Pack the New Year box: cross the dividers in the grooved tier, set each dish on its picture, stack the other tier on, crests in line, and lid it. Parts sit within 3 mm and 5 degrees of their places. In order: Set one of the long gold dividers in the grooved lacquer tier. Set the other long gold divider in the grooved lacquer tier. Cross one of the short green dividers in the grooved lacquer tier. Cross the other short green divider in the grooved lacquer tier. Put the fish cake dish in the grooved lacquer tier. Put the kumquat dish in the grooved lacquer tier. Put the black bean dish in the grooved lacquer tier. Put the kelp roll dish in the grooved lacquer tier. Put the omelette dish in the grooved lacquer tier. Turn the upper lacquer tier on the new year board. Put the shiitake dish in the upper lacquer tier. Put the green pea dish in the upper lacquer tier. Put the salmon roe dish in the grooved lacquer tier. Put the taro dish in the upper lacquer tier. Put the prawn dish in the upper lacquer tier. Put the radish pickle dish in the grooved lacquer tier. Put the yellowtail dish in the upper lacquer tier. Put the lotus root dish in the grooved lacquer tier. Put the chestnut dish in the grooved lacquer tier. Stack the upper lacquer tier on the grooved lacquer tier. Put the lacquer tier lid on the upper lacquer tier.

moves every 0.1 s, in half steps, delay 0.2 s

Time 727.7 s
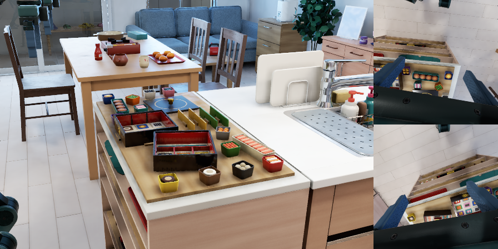C522 R396564537499600500477500597110e346523482 L373564634500600501476499597110e318522683

B526485481
B535480475
B542476469
B548472465
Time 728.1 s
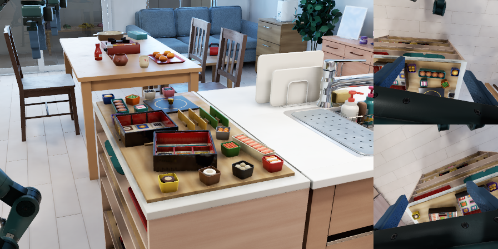C522 R403563530500600500481500598110e350523479 L384564628500600501480499598110e328522680

B552469461
B555467459
B557465457
B558465457
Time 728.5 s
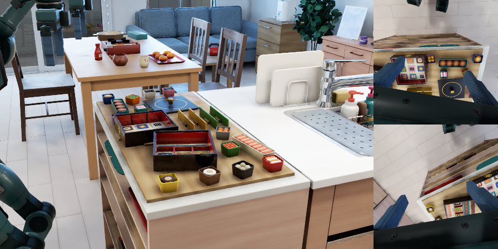C522 R420564509499600500492500600110e361523465 L412564609500600501491499600110e360522668

B557466457
B555467459
B551469462
B546473466
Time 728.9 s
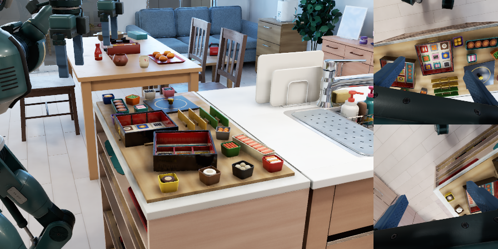C522 R437564483499600500504500600110e373523447 L442564583500600501504499600110e398522648

B540477471
B532482476
B524486482
B515491489
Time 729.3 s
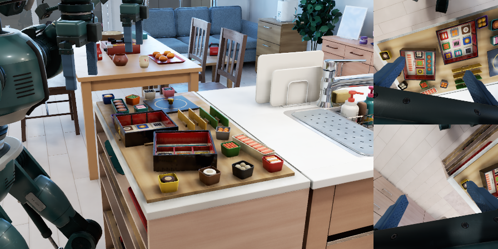C522 R448564462499600500514500599110e381523431 L463564561500600501514499599110e427522628

hold
hold
hold
B501500500 E508504
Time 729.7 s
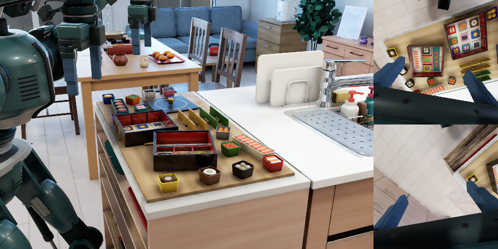C522 R451564455499600500517500599110e383523425 L468564554500600501516499599110e437522620

E532515
E564531
E593544
E606550
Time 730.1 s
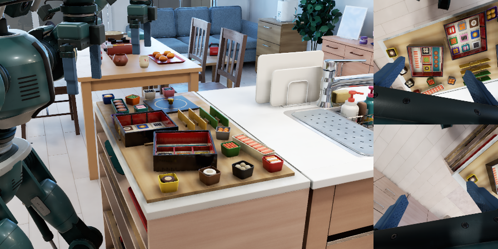C522 R451564455499600500517500599110e384523425 L468564554500600501516499599110e437522621

E598547
E570534
hold
hold
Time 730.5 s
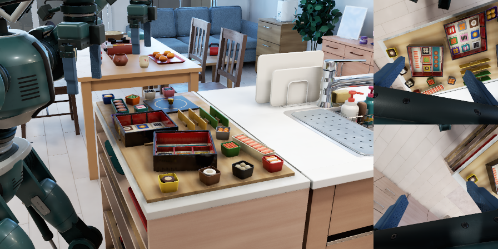C522 R451564455499600500517500599110e384523425 L468564554500600501516499599110e437522621

hold
hold
hold
hold
L498502504500498500460
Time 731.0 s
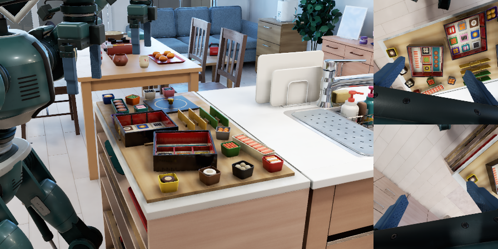C522 R451564456499600500517500599110e384523425 L468564554500600501516499599110e437522621

L493512532500492500460
L487522562500484500460
L483528586500476500460e468524577
L481532598500472500460e457530586
L478536604500470500460e454542589
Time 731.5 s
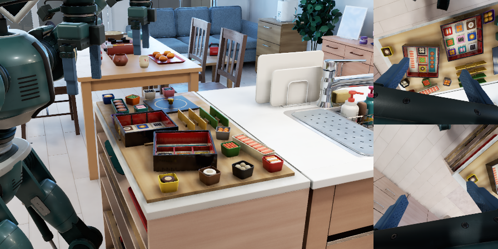C522 R451564455499600500517500599110e384523425 L467566561500600501510499599090e435524627

L478534599500472500460e454550583
L481530585500476500460e461548568
L486522566502482501468e469538548
L493512536502490501500
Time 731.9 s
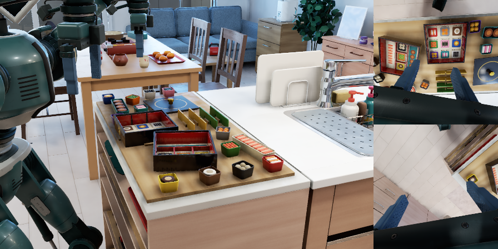C522 R451564456499600500517500599110e384523425 L463574582500600500489500599054e426532646

hold
hold
hold
hold
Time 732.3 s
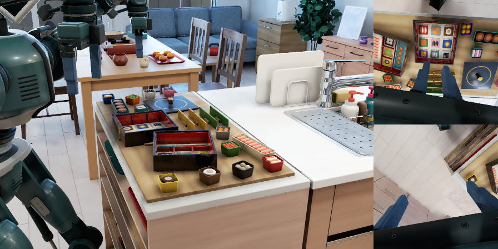C522 R451564456499600500517500599110e384523425 L461577591500600500481500598022e422538653

hold
L522524509500472500500
L544550519500444500500
L561568526499426502500e523528503
L567574526500418500500
